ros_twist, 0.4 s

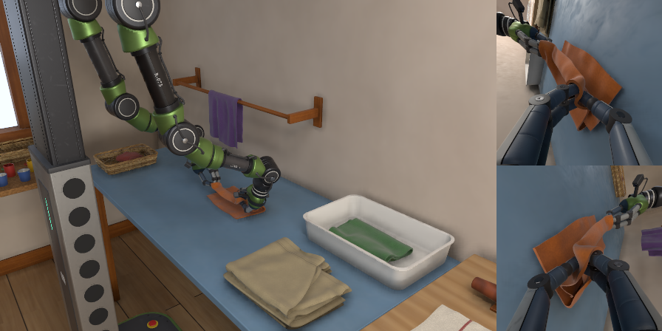R 465 -133 60, 9 84 -53, 28 49 82, 0, tips 0 -5 145, 12 6 147, -12 5 147. L 476 78 57, 9 -84 -53, -28 49 -83, 0, tips 0 6 146, 12 -6 147, -12 -4 147. Base. Camera -387 -1349 811, 54 75 -38, 80 -60 -3

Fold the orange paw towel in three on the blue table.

right_twist: {linear: {x: -0.019, y: 0.001, z: -0.036}, angular: {x: -0.02, y: -0.14, z: 0.12}}
right_gripper: {position: 0.000}
right_thumb: {thumb_x: 0.000, thumb_y: 0.000, thumb_z: 0.000}
right_index: {index_x: 0.000, index_y: 0.000, index_z: 0.000}
right_middle: {middle_x: 0.000, middle_y: 0.000, middle_z: 0.000}
left_twist: {linear: {x: -0.017, y: 0.004, z: -0.033}, angular: {x: 0.02, y: -0.13, z: -0.12}}
left_gripper: {position: 0.000}
left_thumb: {thumb_x: 0.000, thumb_y: 0.000, thumb_z: 0.000}
left_index: {index_x: 0.000, index_y: 0.000, index_z: 0.000}
left_middle: {middle_x: 0.000, middle_y: 0.000, middle_z: 0.000}
cmd_vel: {linear: {x: 0.000, y: 0.000}, angular: {z: 0.000}}
